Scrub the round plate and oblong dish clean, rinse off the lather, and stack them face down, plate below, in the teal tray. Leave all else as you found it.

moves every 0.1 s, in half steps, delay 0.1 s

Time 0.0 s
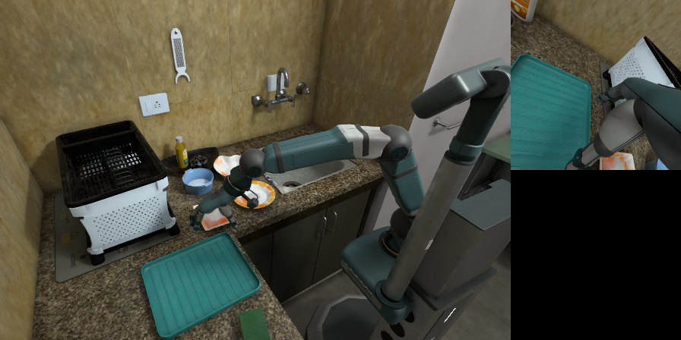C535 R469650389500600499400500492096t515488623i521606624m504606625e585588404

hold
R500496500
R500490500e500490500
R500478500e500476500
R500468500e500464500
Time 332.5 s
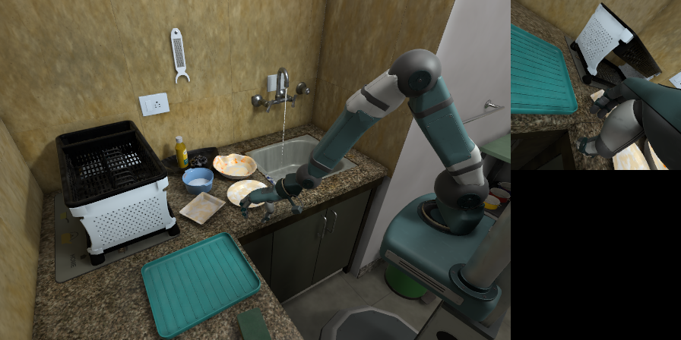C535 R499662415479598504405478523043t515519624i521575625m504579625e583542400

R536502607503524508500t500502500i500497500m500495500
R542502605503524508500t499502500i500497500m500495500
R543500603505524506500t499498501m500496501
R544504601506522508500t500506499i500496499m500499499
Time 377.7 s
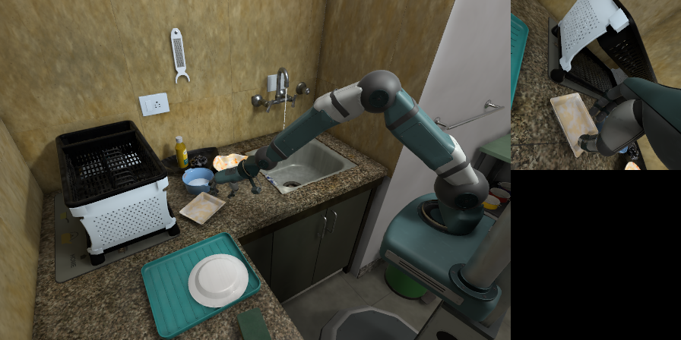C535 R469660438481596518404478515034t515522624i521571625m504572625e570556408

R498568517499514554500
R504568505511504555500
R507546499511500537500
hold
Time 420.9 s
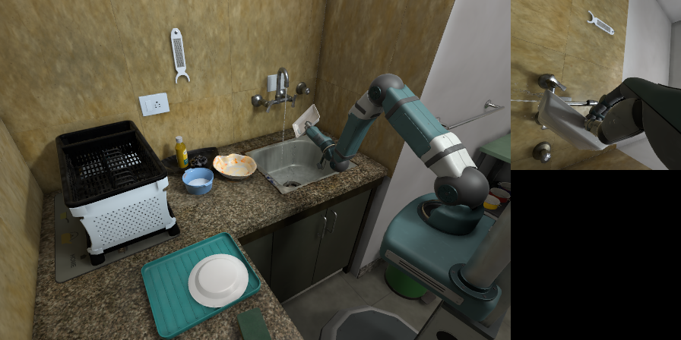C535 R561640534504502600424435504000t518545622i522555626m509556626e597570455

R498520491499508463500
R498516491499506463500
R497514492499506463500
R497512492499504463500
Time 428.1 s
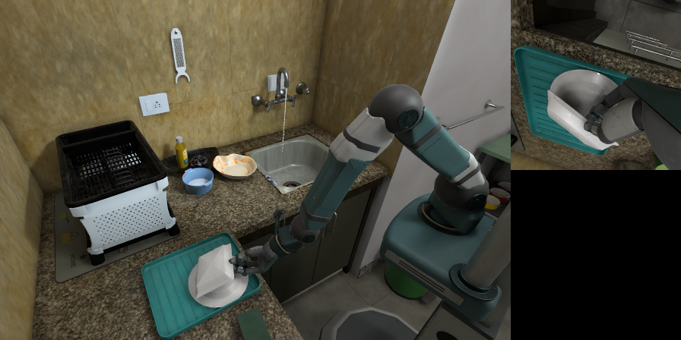C535 R483669373401512494512599491000t517545622i521555626m506555626e569554380

R508520501503500478500t499514494i499486494
R507520502503500478500t498512495i497488495m501493497
R507520502504500476500t498510496m500493497
R504518502504500476500t499509497i499489496
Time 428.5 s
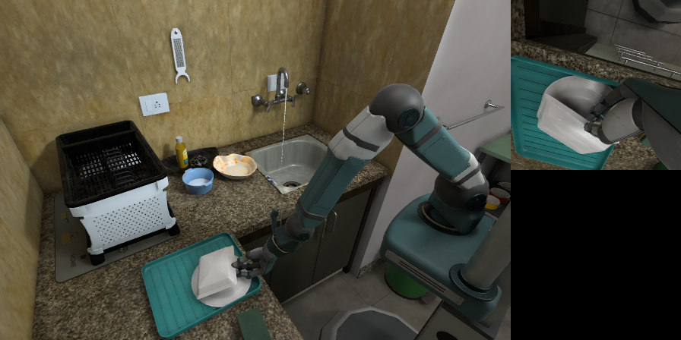C535 R485674373404527495527596493000t516544623i521556626m505556627e569554380

R504516502503500478500t499509497
R503510500502500483500t500509497i500490497m500492496
Ri500496498
Rt500507497i500498499m500495497
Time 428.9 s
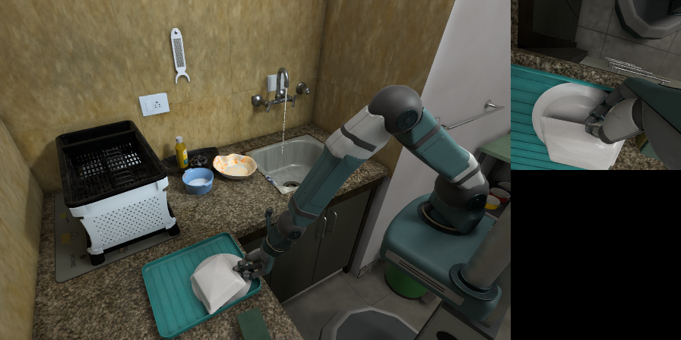C535 R486677373409541496541591495000t514543623i521549624m504555627e568555380

R500504500500500500500
hold
hold
R501500502501500494500t500506498i499498499m500497498
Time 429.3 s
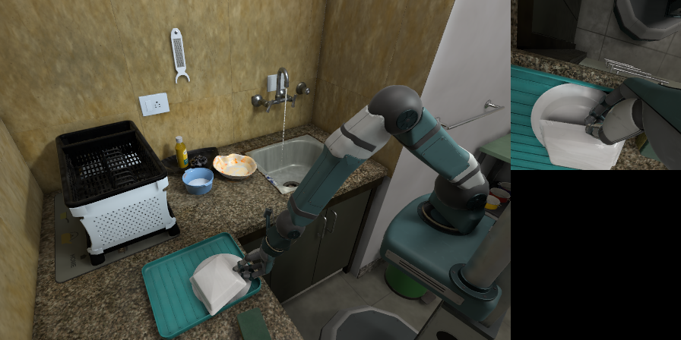C535 R486678373409541496542591495000t513543623i521551624m504555627e568555380

R503496500501500489500t500502499i500499499m500499499
R503494500502500486500t500499500i500501500m500501500
R503490500502500486500
R508488501502500486500t500497500i500503500m500502499
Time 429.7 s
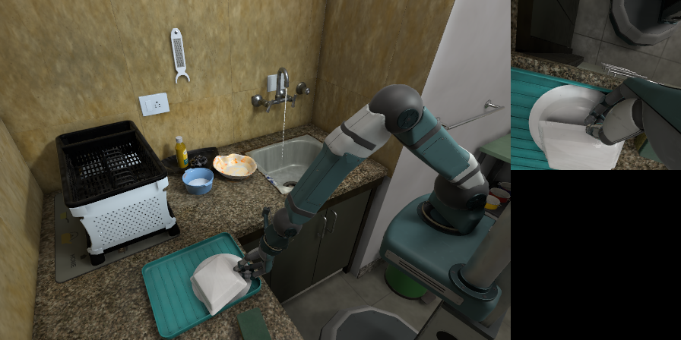C535 R486677373412547496548588495000t513542623i521551624m504557627e569554380

R514486502503500488500t501499500i500501500m500500499
R518474504501500492500t501491501i500508501m501509499
R518458504t501491501m501508499
R515440503500500503500t501488501i500512501m501512498
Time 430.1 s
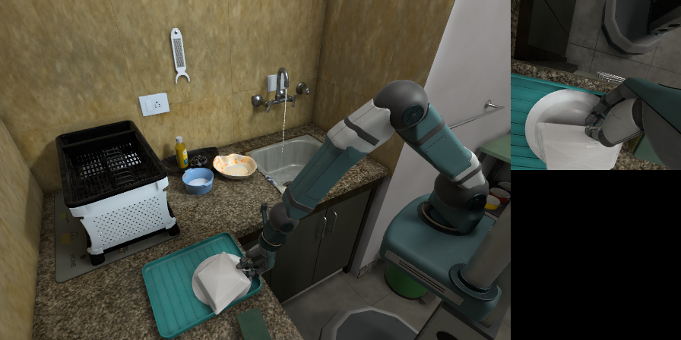C535 R489674374416555497555583497002t513539623i521554624m504560627e571552380

R511428501498500507500t502494501i500507501m500503499
R511422501497500510500t501492500i500509500m500504499
R511428501499500511500t501495500m500501500
R506454501i500504500
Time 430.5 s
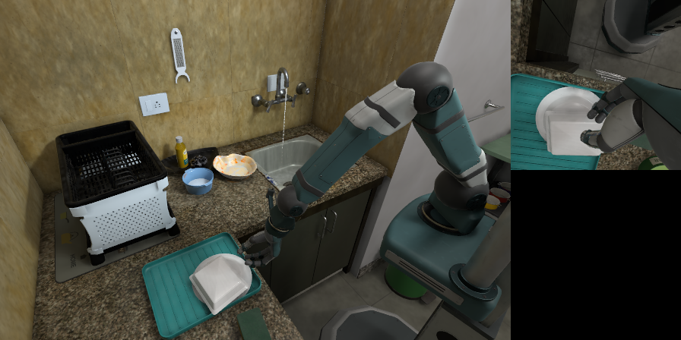C535 R492660374414551496551586496023t515529624i521565625m504568625e581543382

hold
hold
R500500500
R500498500498504501500t500496500i500503500m500503500
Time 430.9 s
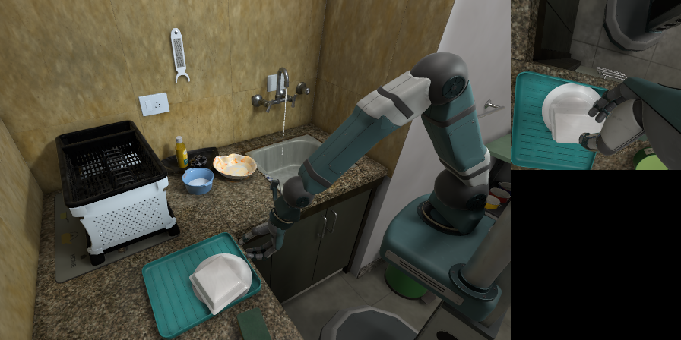C535 R492654374413549496549587496029t515525624i521569625m504570625e585540382

R495498497490518500500
R490498490481536502500t500494500i500505500m500505500
R487496487477544503500
R487494487476546501500t500494500i500505500m500505500
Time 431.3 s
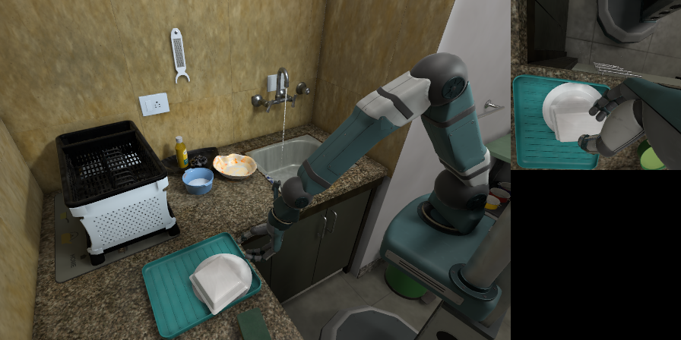C535 R491653373412548505547587483036t515521624i521572625m504573625e585540382

R487496490476546501500i500504500
R484496490474548503500t500495500i500505500m500505500
R486496488473548501500t500496500i500504500
R486494488473546501500t501495500i500505500m500505500
